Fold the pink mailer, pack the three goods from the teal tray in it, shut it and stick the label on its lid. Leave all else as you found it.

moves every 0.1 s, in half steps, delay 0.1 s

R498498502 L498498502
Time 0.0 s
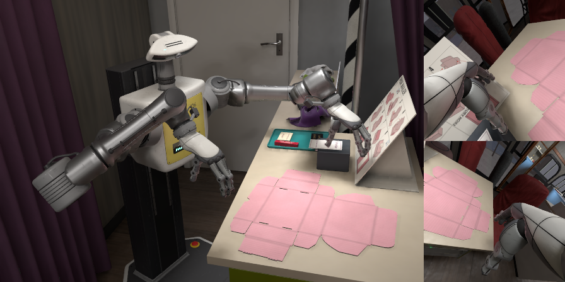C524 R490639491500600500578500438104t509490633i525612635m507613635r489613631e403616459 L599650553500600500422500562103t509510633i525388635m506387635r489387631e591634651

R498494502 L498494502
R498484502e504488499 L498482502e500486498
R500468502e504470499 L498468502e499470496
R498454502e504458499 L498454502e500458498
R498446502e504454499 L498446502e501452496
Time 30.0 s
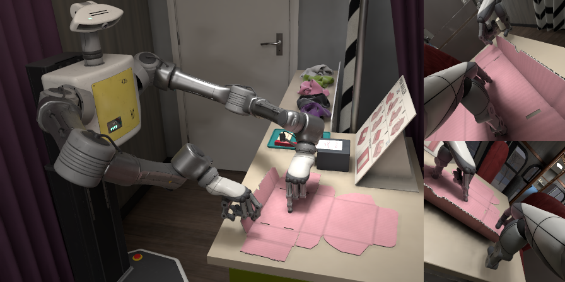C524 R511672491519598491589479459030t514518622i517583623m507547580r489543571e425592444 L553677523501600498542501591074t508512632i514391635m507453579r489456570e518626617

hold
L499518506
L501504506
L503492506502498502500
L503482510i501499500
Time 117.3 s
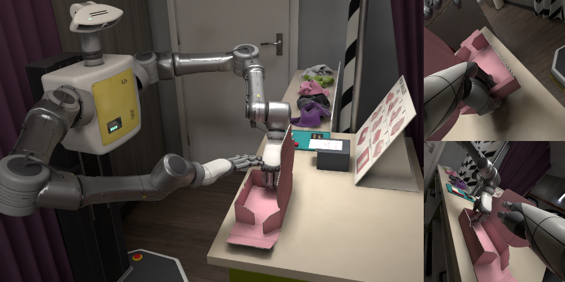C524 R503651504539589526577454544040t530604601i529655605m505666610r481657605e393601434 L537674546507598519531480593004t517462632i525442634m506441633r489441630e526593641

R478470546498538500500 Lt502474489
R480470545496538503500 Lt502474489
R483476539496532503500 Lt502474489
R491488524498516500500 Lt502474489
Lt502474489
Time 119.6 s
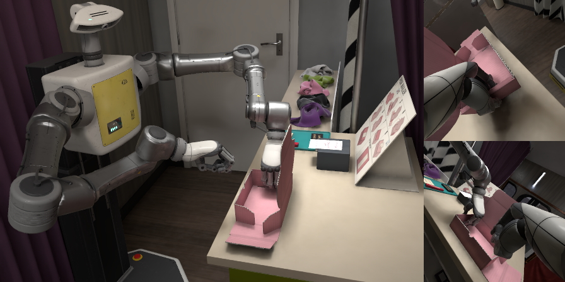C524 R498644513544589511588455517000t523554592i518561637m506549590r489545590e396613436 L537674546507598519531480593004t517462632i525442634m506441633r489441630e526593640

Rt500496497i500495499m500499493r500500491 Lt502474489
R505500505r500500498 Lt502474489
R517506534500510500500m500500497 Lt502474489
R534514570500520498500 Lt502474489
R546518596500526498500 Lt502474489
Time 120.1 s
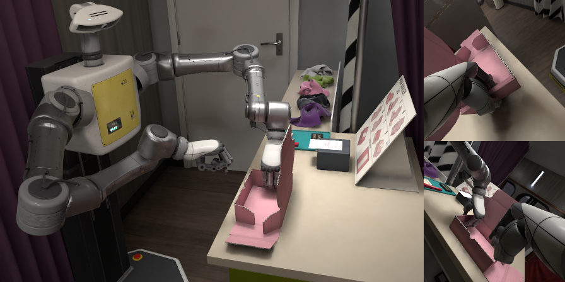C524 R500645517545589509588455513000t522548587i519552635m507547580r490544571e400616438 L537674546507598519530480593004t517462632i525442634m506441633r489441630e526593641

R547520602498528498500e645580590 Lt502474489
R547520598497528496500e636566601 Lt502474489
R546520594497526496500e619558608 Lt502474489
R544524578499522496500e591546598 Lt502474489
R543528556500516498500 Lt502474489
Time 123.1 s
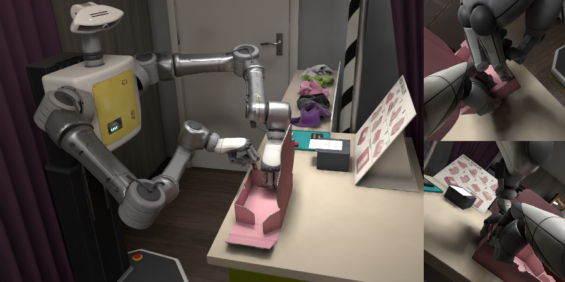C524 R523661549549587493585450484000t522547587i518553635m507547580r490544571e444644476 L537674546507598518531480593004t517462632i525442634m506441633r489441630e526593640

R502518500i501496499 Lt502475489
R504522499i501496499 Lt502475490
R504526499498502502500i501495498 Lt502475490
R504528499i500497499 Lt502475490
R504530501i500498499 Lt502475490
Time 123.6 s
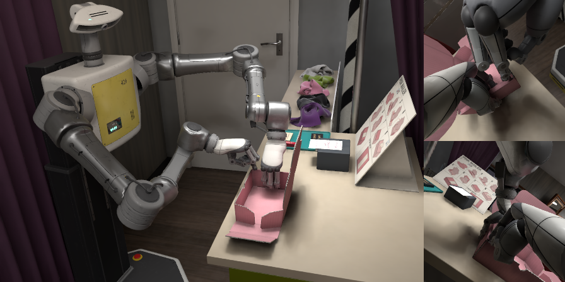C524 R523661549550586493585449484000t522547587i519553635m507547580r490544571e443645476 L537674546507598519531480593004t517461632i525441634m506441633r489440630e526594640

R504532499 Lt502475490
Lt502475490
Lt502475490
R506530499 Lt502475490
Lt502475490
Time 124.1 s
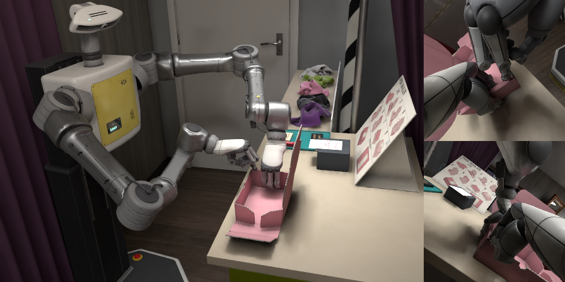C524 R523662549551586493584448483000t522547587i518554635m507547580r490544571e443645477 L537674546507598519531480593004t517462632i525441634m506441633r489440630e526594640

Ri501496499 Lt502479492i497512495m500503499
R506532499499500506500 Lt501483494i497510496m500502499
R508534501 Lt501485496i498508497r500500501
R508538501i501494498 Lt501487496m500501500
R510540501499500506500i501493498 Lt501488497i499507498
R510542499i501491497 Lt501488496i499506498r500501500
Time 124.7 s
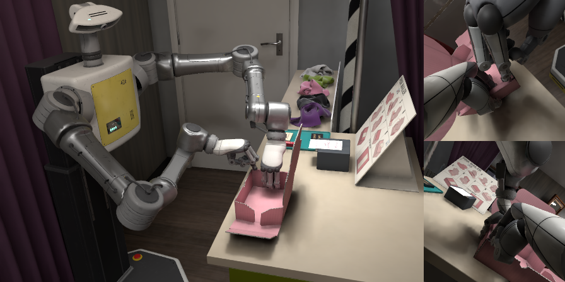C524 R523662550551586493584448484000t522547587i518555636m507547580r490544571e443646477 L537675546507598519531480593005t517462633i524441634m506441633r489440631e526594640

L503516506t501489496m500500501
R510542497 Lt501490497i499506498
Lt501490497m500501500
Ri502491497 Lt501490497i499505498
Ri502490497 Lt501490497
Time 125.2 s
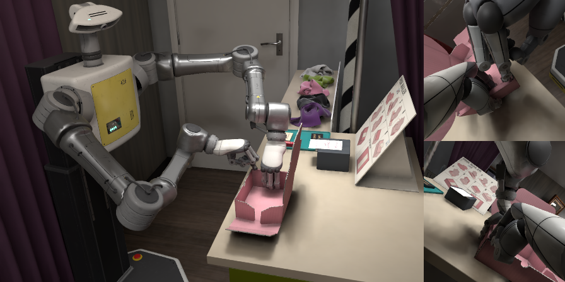C524 R523662550552585493584448484000t522547587i518555635m507547580r490544571e443646477 L537675546507598519531480593006t516463633i524441635m506440634r489440631e526594640

Lt501490497
Lt501490497
Lt501489497
R508532497e500498500 Lt501483494i499509497m500503498r500502499
R508518499i501490496e504492497 Lt502482494
R506506499e506490499 Lt502483494
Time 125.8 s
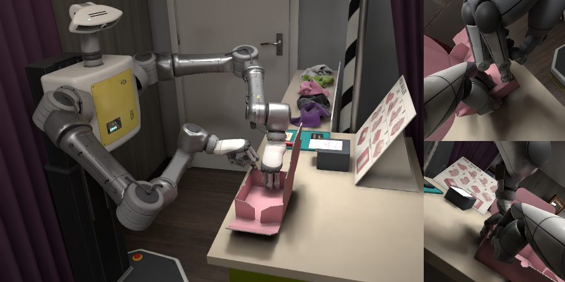C524 R523662550552585493584448484000t522547587i519554635m507547580r490544571e443645477 L537675546507598519531480593005t517462633i524441634m506440634r489441631e526594640

R502494500499498506500 Lt501483494r500501500
R493476493499494504500i501492497 Lt502483494
R481458481501492504500i500496498 Lt501483494
R468444462501488506500i499502501 Lt501483494
R462440449499482508500i499505502e464442422 Lt501483494i498510496
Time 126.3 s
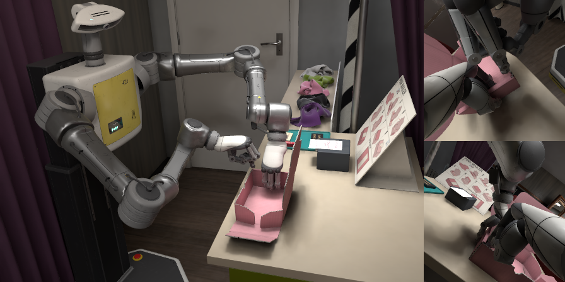C524 R523657548548587494586451487000t522546587i520546632m507547580r490544571e443641473 L537675546507598519531480593005t517462633i524441635m507440633r488440631e526594640

R467448428499470510500i499505502e434424396 Lt501483494
R476464408498460512500i500502501e404410383 Lt501483494
R483472397498452512500i500502501e384396386 Lt501483494
R487476395498448512500i500501500 Lt501483494
R489480395498448514500 Lt501483494
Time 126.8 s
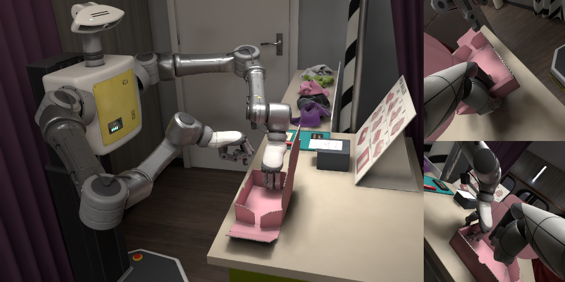C524 R515646529540591505590460513000t522547587i519551634m507547580r490544571e425621448 L537675546507598519531480593005t517462633i524441634m507440633r488440631e526594641

R491482396500448514500 Lt501483494
R495486414499456510500i499502501 Lt501483494i499509497
R501490437499468506500 Lt501483494
R505498453497474507500 Lt501483494
R506498457495476507500 Lt501483494
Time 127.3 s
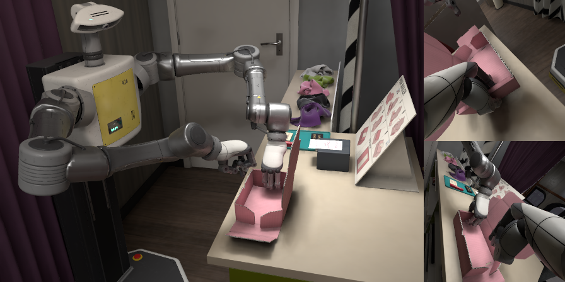C524 R512643506526595517581469550000t522547587i519551634m507547580r490544571e407589437 L537675546507598519531480593005t517462633i524441635m507440633r488440631e526594641

R506500457493478505500e521422519 Lt501483494
R506502461493476505500e520474511 Lt501483494
R503506467493474507500e516518502 Lt501483494
R503506465493470507500e522544499 Lt501483494
R505508451491462509500e531554502 Lt502483494
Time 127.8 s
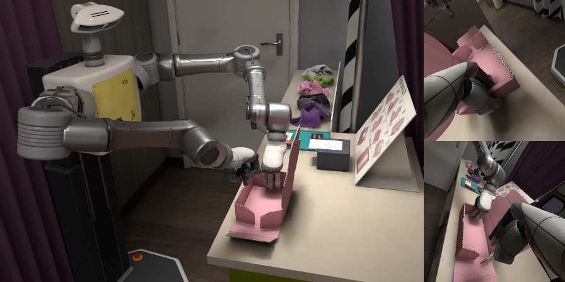C524 R514644495519597517569475568000t522547587i519551634m507547580r490544571e410575440 L537675546507598519531480593005t517462633i524441635m507440633r488440631e526594641

R507510438490454512500e546554509 Lt502483494
R508512432488450512500e563542519 Lt502483494
R507512436488452512500 Lt502483494
R504508459491468507500 Lt502483494
Lt502483494
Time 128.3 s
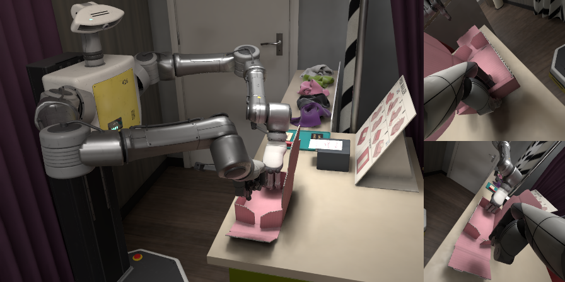C524 R515646479506599513539486591000t522547587i519551634m507547580r490544571e420586442 L537675546507598519531480593005t517462633i524441635m507440633r488440631e526594641

Lt502483494
R498500502498500502500 Lt502483494
Lt502483494
Lt502483494
Lt502483494
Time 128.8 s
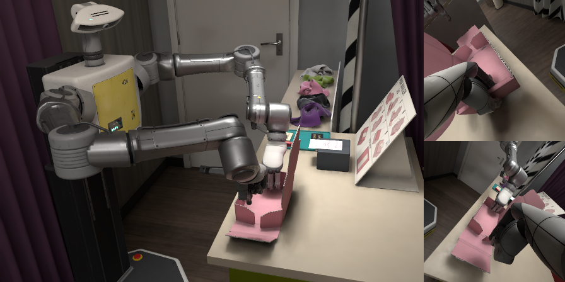C524 R515647477503599511534488593000t522547587i519551634m507547580r490544571e422587443 L537675546507598519531480593005t517462633i524441635m507440633r488440631e526594641

Lt502483494
R499500504 Lt502483494
Lt502483494
Lt502483494
Lt502483494
Lt502483494m500503500
Lt502483494
Rt500501502i500504501m500500501 Lt502483494
Rt499500516i499518504m499501512r500499505 Lt502483494
Rt494483539i500533505m499512534r499502528 Lt502482494m499503499
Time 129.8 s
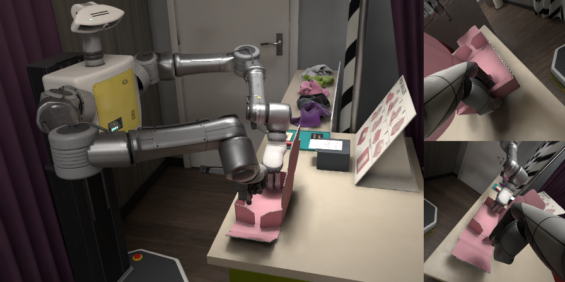C524 R515647477503599511534489593000t522548588i518554635m507547581r490543572e422587443 L537675546507598519531480593005t517462633i524441635m507440634r488440631e526594641

Rt488454543i502550500m499543549r498523552 Lt502482494
Rt489448527i505536498m501556539r496562551 Lt502482494
Rt493462507i503520497m501544517r500560528 Lt502482494
Rt497483498i504510497m501523501 Lt502482494
Rm500512500r502516498 Lt502482494
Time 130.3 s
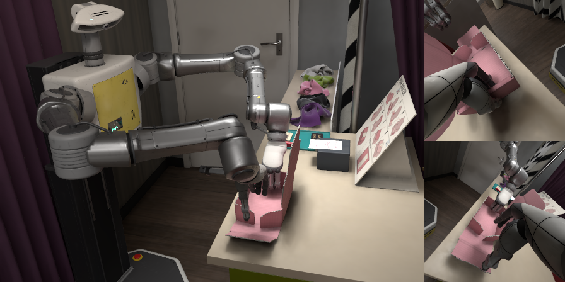C524 R515647477503599511534489593095t509494634i522607636m506603635r487601633e422587443 L537675546507598519531480593005t517462633i524441635m506440634r488440631e526594641

Rr501509499 Lt502482493
R503500508500500498500t501504500i501501499m500492500r500497499 Lt502482493
R509506517499498494500t501508501i501498499m500488500r500490500 Lt502482493
R514510524499498490500t502510501i501495499m500489500r500489500 Lt502483494
R516512526496498488500t502510500i500494499m500492500r500491500 Lt502483494
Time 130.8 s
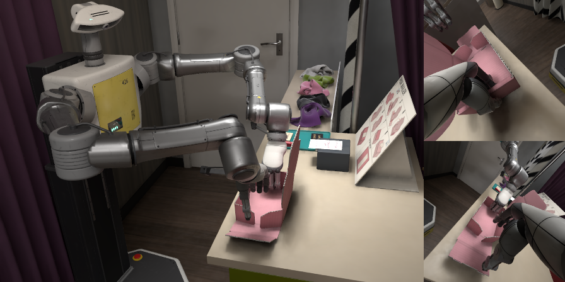C524 R516648479505599511533488594090t510497634i525605637m506601635r488603631e423587443 L537675546507598519531480593005t517462633i524441635m506440634r488440631e526594641

R516512524496496488500t502510500i500493499m500491500r500491500 Lt502483494
R514512524497496490500t502509500i500492500m500490500r500490500 Lt502482494
R516512526499498490500t502510500i500491500m500490500r500489500 Lt502482493
R516512526498498488500t502510500i500490500m500494500r500490500 Lt502482493
R516512526496496488500t501509500i500489500m500495500r500495500 Lt502482493m500503498
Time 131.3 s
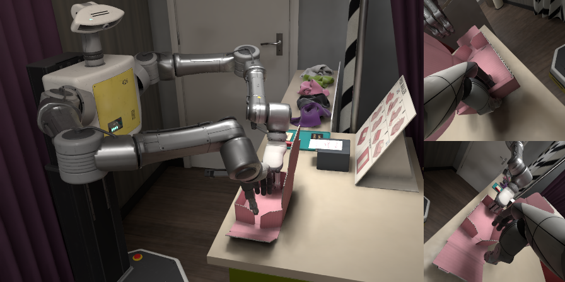C524 R521651485514599509530487595060t512513634i525592636m506587635r489587631e424590444 L537675546507598519531480593005t517462633i524441635m506440634r488440631e526594641

R514512524496496488500t500503500i500496500m500496500r500497500e513504506 Lt502483494
R513516522499498490500t500503500i500496500 Lt502482494
R511520521499500492500m500499500 Lt502483494m500503499
R506528515499500494500t500508499i500494499m500498499 Lt502483494
R503532510t500501500i500499500m500499500 Lt502482494
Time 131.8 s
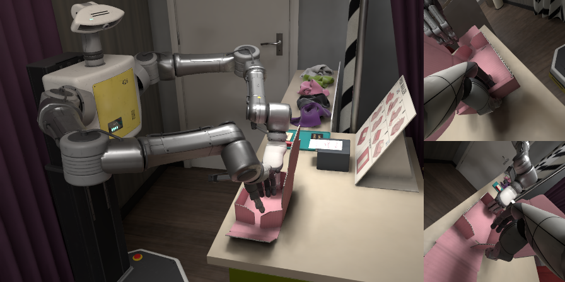C524 R525656490523597507527487595046t514520634i525583636m506582635r489582632e426592445 L537675546507598519531480593005t517462633i524441635m506440633r488440631e526594641

R501534506 Lt502482494
R501534506i500501500 Lt502482494
R501534506t500498500 Lt502482494
R501534506 Lt502482494
R502528514 Lt502482494
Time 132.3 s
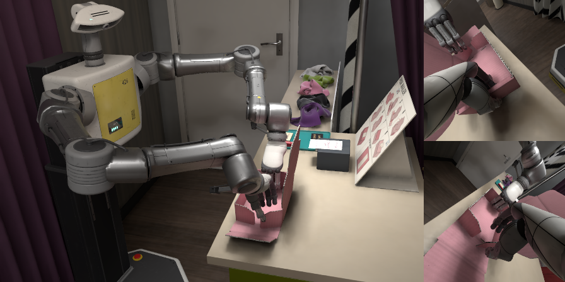C524 R525665491523597507526487596045t514520634i525581635m506581635r489582632e427597445 L537675546507598519531480593005t517462633i524441635m506440633r488440631e526594641

R504516526e513506508 Lt502482493
R503506534e518496510 Lt502482493
R503502536 Lt502482494
R504500538 Lt501483494
R506498538 Lt501483494
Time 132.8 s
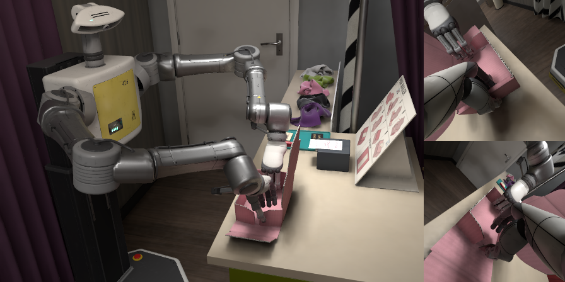C524 R526669498523597507526487596046t513520634i525581635m506581635r489582632e430598447 L537675546507598519531480593005t517462633i524441635m506440634r488440631e526594641

R507498537 Lt502482493
R511500535 Lt501482493r500501500
R506496515 Lt501482494
R493492479 Lt501483494
R480482448504500499500e471500482 Lt501483494
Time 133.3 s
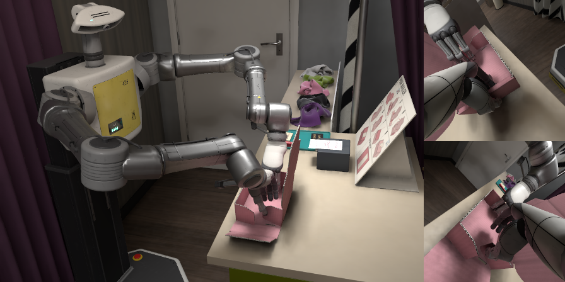C524 R528668504523597507526487596046t513519634i525581635m506581635r489582632e433598449 L537675546507598519531480593005t517462633i524441635m506440634r488440631e526594641

R475472437510500501500 Lt501483493
R475460437519500503500 Lt501482493
R471454438527500504500 Lt501482494
R468454436533502505500e467522485 Lt501482494
R467462430533502505500e470522488 Lt501482494
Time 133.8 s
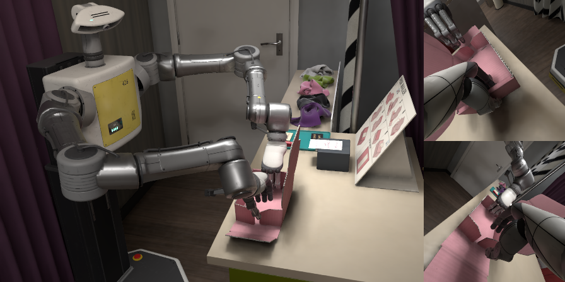C524 R521659489522595522527473592046t513519634i525581635m506581635r489582632e423600443 L537675546507598519531480593005t517462633i524441635m506440634r488440631e526594641

R465478428531504504500e472530490 Lt501482493
R463502427529504504500e471548494 Lt501482493
R462518423527504502500e476566500 Lt501482494
R464522422527504502500e483572507 Lt501483494r500502499
R471518442521504503500e493558509 Lt501482494
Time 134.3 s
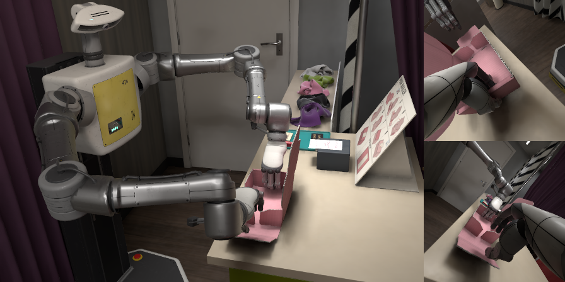C524 R512657470522587545531450581046t513519634i525581635m506581635r489582632e414609440 L537675546507598519531480593005t517462633i524441635m506440634r488440631e526594641

R484512472 Lt501482493
Lt501482494r500501500
Lt501482494
Lt501482494
Lt501482493
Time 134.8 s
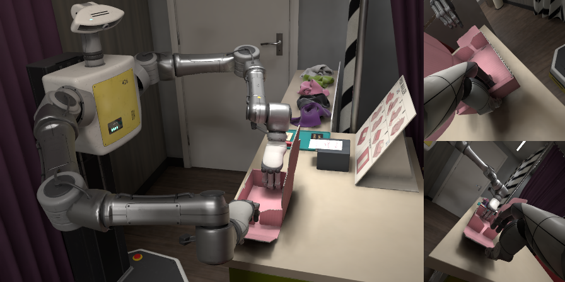C524 R509659464521584550533445577046t513519634i525581635m506581635r489582632e412616441 L537675546507598519531480593005t517462633i524441635m506440633r488440631e526594641

R501502504 Lt501482493
R503522508502500500500 Lt501482493
R504542514504500499500 Lt501482494
R505548521504500499500 Lt501482494
R508542527504500497500 Lt501482494
R511522535 Lt501482493
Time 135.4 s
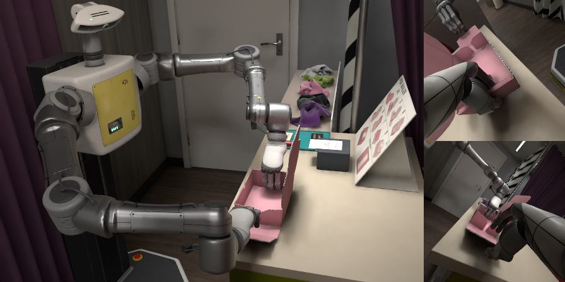C524 R510666466521583552532443576046t513519634i525581635m506581635r489582632e413621443 L537675546507598519531480593005t517462633i524441635m506440633r488440631e526594641

R512502541 Lt501482493
R510480539500500500500 Lt501482493
R508468529502500500500 Lt501482494
R507460523504500497500e502502502 Lt501482494
R507458523504500497500e502502502 Lt501482494
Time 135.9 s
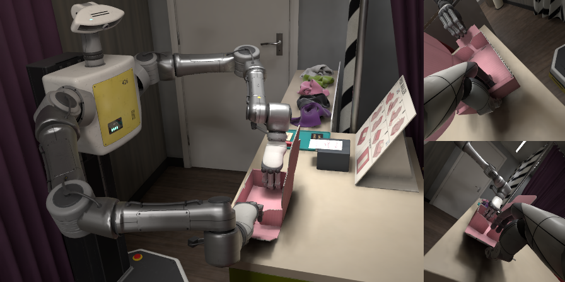C524 R512666475522581554532442575046t513519634i525581635m506581635r489582632e414623444 L537675546507598519531480593005t517462633i524441635m506440633r488440631e526594641

R508458525504500497500 Lt501482493
R508458527506500497500 Lt501482493
R508462529506500497500 Lt501482493
R509464531506500499500t500501500 Lt501482494
R511466533506500499500 Lt501482494
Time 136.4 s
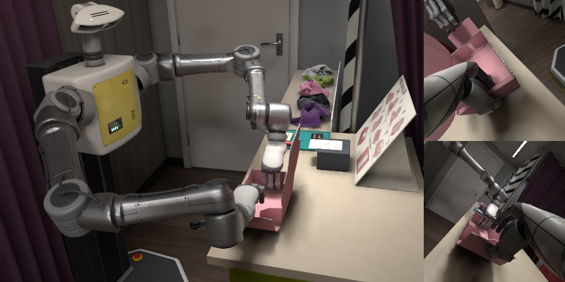C524 R515655481524579557530439573046t513519634i525581635m506581635r489582632e413622443 L537675546507598519531480593005t517462633i524441635m506440633r488440631e526594641

R511470533506500497500t500502500 Lt501482493
R505480523 Lt501482493
Lt501482493
Rt500502500 Lt501482493
R500500502 Lt501482493
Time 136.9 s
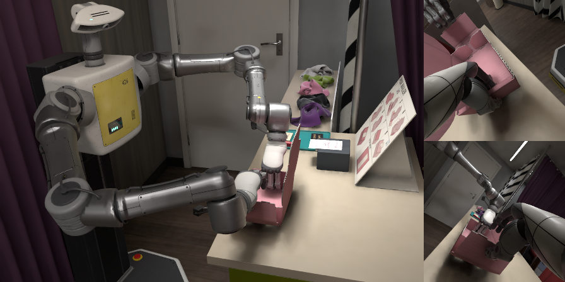C524 R517649487525577559530436571046t513519634i525581635m506581635r489582632e414621443 L537675546507598519531480593005t517462633i524441635m506440633r488441631e526594641

R500502500 Lt501482493
R496514484t500502500 Lt501482494
R489526467496500503500e504502501 Lt501482494
R485528454494500503500e502498500 Lt501482494
R482522444494498503500e502492500 Lt501482493
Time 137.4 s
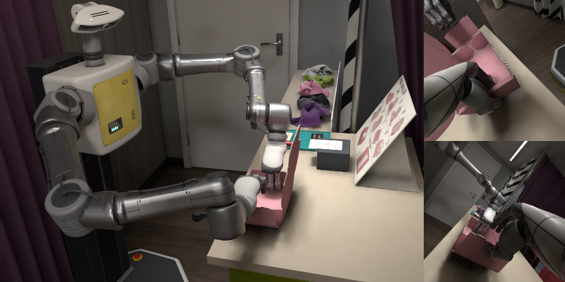C524 R516653483524577559530436571045t514520634i525581635m506581635r489582632e414622443 L537676546507598519531480593005t517462633i524441635m506440633r488441631e526594641

R478516434492498503500 Lt501482493
R475512429488500504500t500499500 Lt501482493
R474514431488500504500 Lt501482494
R475520437490500503500 Lt501482494
R476528445493500505500 Lt501482494
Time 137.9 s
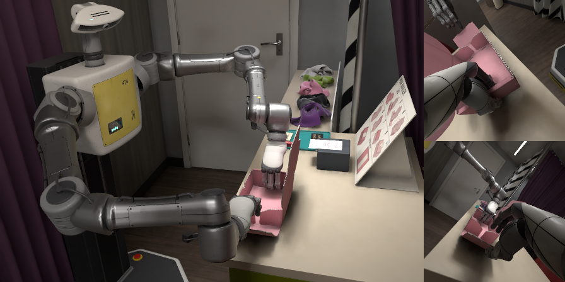C524 R510658466522582553531442576045t514520634i525581635m506581635r489582632e412620442 L537675546507598519531480593005t517462633i524441635m506440633r488440631e526594641

R479532453493500505500 Lt501482493
R486520472494500503500 Lt501482493
Lt501482493
R498500502 Lt501482493
Lt501482494
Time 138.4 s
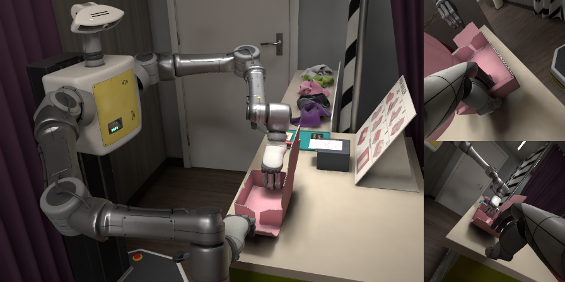C524 R505663455520584550532446578045t514520634i525581635m506581635r489582632e412620442 L537675546507598519531480593005t517462633i524441635m506440633r488440631e526594641

R501502504 Lt501482494r500502500
R502520512496500501500e510498503 Lt501482494
R505538521492500503500e509508507 Lt501482493
R506538527492500503500e507514507 Lt501482493r500503499
R509526531 Lt501482493
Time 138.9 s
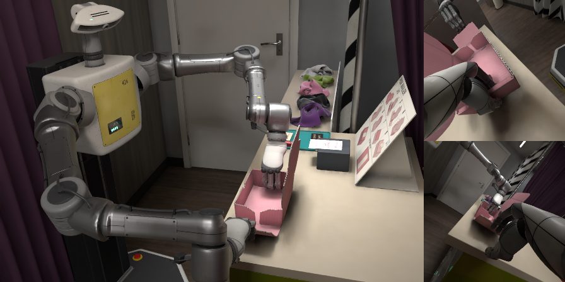C524 R506668457519586547533449579045t514520634i525581635m506581635r489582632e412621442 L537675546507598519531480593005t517462633i524441635m506440633r488441632e526594641

R509500535508500497500 Lt501482493
R511478537517502493500 Lt501482493
R512468541521500491500m500501500 Lt501482494
R512468543519500491500 Lt501482493
R515468546515500494500 Lt501481493
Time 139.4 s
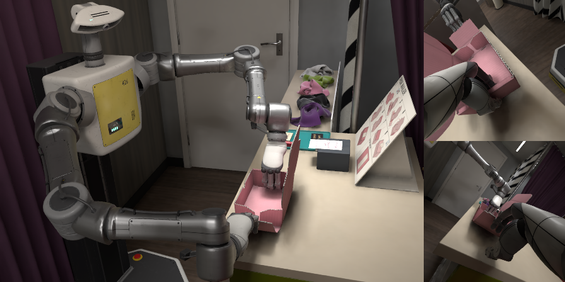C524 R508667466522581554531442575045t514520634i525581635m506581635r489582632e412625444 L537676546507598519531480593005t517462633i524441635m506440633r488441632e526594641

R515468546511498494500e510522513 Lt501481493i499508497
R515472548509496495500m501501500 Lt501481493
R515480550510496497500 Lt501481493
R518482552512496496500 Lt501481493
R520484552512496496500m500502501 Lt501481493
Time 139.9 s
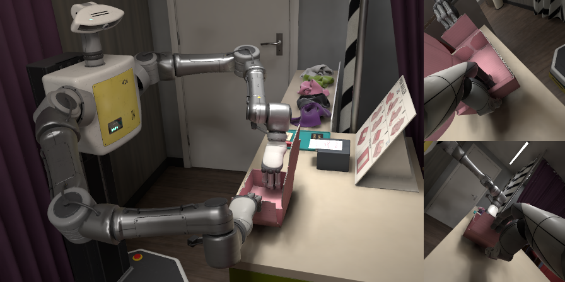C524 R513660478524574563527433569045t514520634i525581635m507581635r489582632e413629446 L537676546507598519531480593005t517462633i524441634m506441633r488441632e526594641

R520490554510494497500 Lt501481493
R518494554510494497500m499500500 Lt501481493
R518498554511496494500i500502501e524536529 Lt501481493
R518502554510498497500e520536529 Lt501482493
R515508548498500500500 Lt501482493
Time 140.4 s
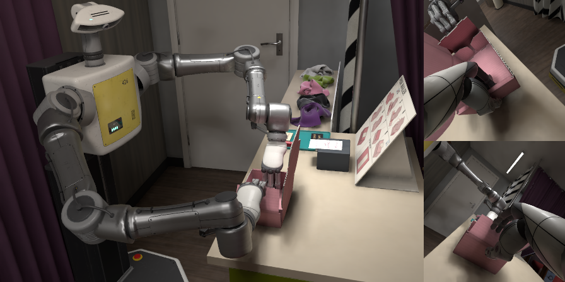C524 R518658491524566571521425563045t514520634i525581635m506582635r489582632e419635451 L537676546507598519531480593005t517462633i525441634m506441633r488441632e526594641

R512510539490500503500i500501500 Lt501481493
R505508523490500503500 Lt501482493
Lt501482494
Ri500499500 Lt501482493
Rm501501501 Lt501482493
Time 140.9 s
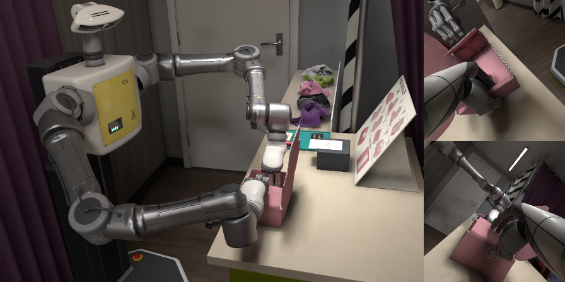C524 R520660499523569569522428565046t514520634i525582636m506581635r489582632e421637453 L537676546507598519531480593005t517462633i525441634m506441633r488441632e526594641

R500498502498500500500t500502500i500498500m501499501r500498500 Lt501482493
R501500506484500504500t501505500i500495500m500495500r500495500 Lt501482493
R501502510471500508500t501505500i500494500r500495500 Lt501482494m500502499
R504502512463500511500t500500499i500494500m500494500r500495500 Lt501482494
R502504512464500513500t500499500i500494500m500494500r500495500 Lt501482494
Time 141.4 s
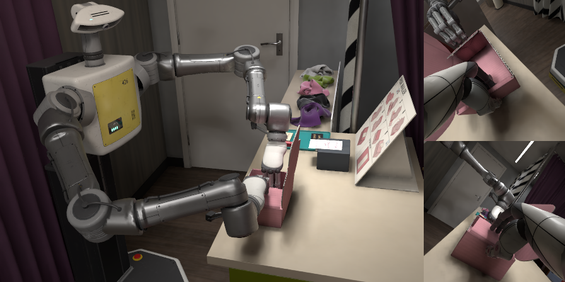C524 R520661499520578559525438574038t514523634i525577636m506579636r489577631e421633451 L537676546507598519531480593005t517462633i525442634m506440633r488441632e526594641

R501506508464502513500i500493500m500494500r500495500e516448487 Lt501481493
R501508506463502511500i500493499m500494499r500495500e519446489 Lt501482493
R501506504463500511500i500493499m500493499r500495500 Lt501482493
R501508504465500511500t500502500i500498500m500499500r500494500 Lt501482493
R501508506469500511500t501508499i500496499m500499500 Lt501482494r501503499
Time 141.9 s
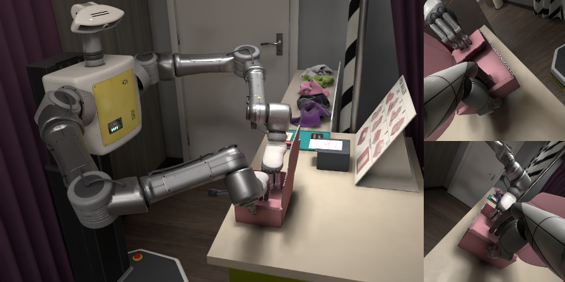C524 R520663499510595531531468590032t514522634i525568635m507571635r489569632e424620448 L537676546507598519531480593005t517462633i525441634m506440633r488441632e526594641

R501508506471500508500t501509499 Lt501482494
R501508506473500508500t501508499i499495499m500498499r500498500 Lt501482494
R501510506475500508500t500506499i499494499m500498499r500497500 Lt501482493
R501512506479500507500t500505499m500498500r500497500 Lt501482493
R501512506483500507500t500505499i500495499m500498500 Lt501482493
